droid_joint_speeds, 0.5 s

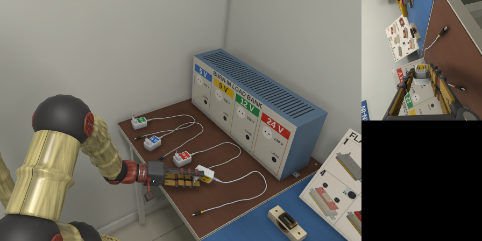R joints -43 -27 83 100 -97 72 81, 484 62 92, 81 -54 -24, -4 35 -94, 42. Torso joints 150. Base. Camera -22 -417 883, 53 59 -62, 75 -66 1

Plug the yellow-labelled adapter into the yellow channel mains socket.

[-0.02, 0.34, 0.05, -0.29, 0.14, 0.24, 1.97, 0.77, -0.001, 0.000, 0.000, 0.000]
